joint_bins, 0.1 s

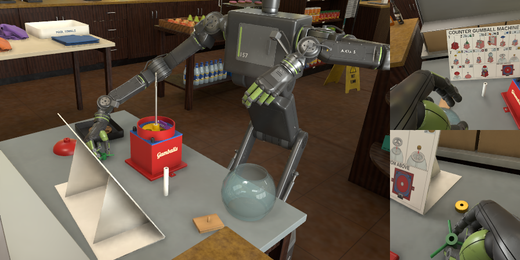R joints 26 43 -28 50 105 -42 -25, 542 -382 17, 6 58 -82, 100 -9 1, 6, tips 15 32 124, 15 62 125, 7 44 67, -9 40 59, -21 40 53. L joints 99 75 -95 142 66 -53 87, 379 146 343, -1 -51 -86, -100 1 0, 31, tips 15 -24 124, 23 -69 125, 6 -70 125, -10 -40 66, -21 -39 59. Torso joints 426. Base. Camera 1319 616 722, -73 -53 -43, -60 80 5

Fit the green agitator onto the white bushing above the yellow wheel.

127 130 128 131 128 128 130 0 128 128 128 128 128 128 128 128 128 128 128 128 128 128 128 128 128 128 128 128 128 128 82 128 128 128 128 128 128 128 128 128 128 128 128 128 128 128 128 128 128 128
